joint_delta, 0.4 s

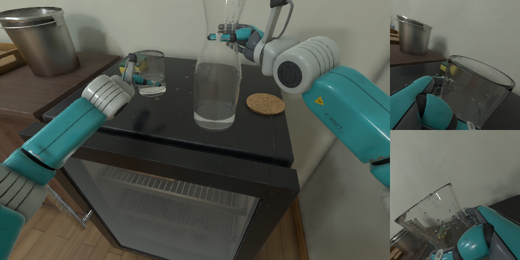R joints 88 16 -60 73 -120 23 -79, 508 71 1073, 13 99 0, 99 -13 0, 50, tips 10 -2 82, 14 58 83, 3 59 83, -8 63 80, -19 71 66. L joints 59 46 -38 87 17 -47 122, 540 242 946, 81 -47 -34, -50 -87 2, 63, tips 9 7 81, 13 -72 81, 2 -70 83, -9 -68 81, -18 -64 70. Torso joints 267. Camera 139 22 1164, 73 18 -66, 24 -97 0

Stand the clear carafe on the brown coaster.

R511498501496508507500480t504548486i499473494m500485497r500492500l500497501 L500500500501500499500490t501472502i500510503m501517500r501507501l500500500
